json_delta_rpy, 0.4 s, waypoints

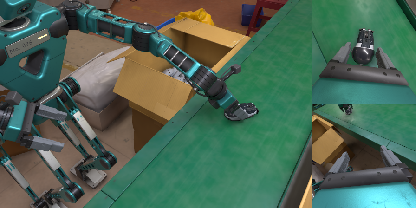R 411 -157 891, 57 62 -54, 71 -70 -6, 94. L 712 327 782, 39 55 -74, 81 -58 -1, 76. Camera 918 -414 1434, -45 60 -66, 80 59 0

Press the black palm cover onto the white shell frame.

{"right": {"position": {"x": -0.1, "y": 0.0, "z": 0.1}}, "left": {"position": {"x": 0.2, "y": -0.3, "z": 0.1}, "rotation": {"roll": -0.2, "pitch": -0.3, "yaw": 0.8}, "grip": 0.75}}
